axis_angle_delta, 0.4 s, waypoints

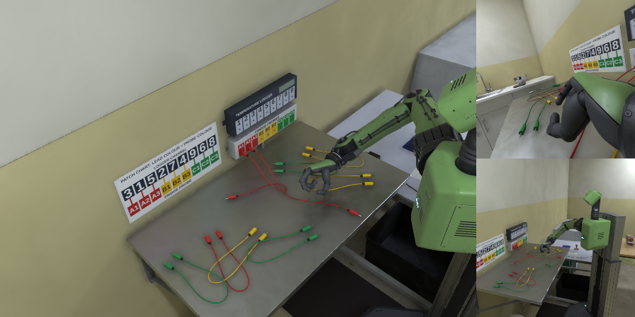R 395 -194 68, 11 86 -50, 92 11 38, 9, tips 17 30 106, 18 64 108, 6 44 74, -10 40 66. Base. Camera 399 747 1030, 18 -74 -65, -98 -17 -8

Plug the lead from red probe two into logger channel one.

position: -3.8 -1.6 1.0; rotation: -0.41 0.05 0.91 26.8; thumb: 0.0 0.0 0.0; index: -0.1 0.1 -0.1; middle: -0.1 0.0 0.0; ring: 0.0 0.0 0.0
base: 0.0 0.0 0.0
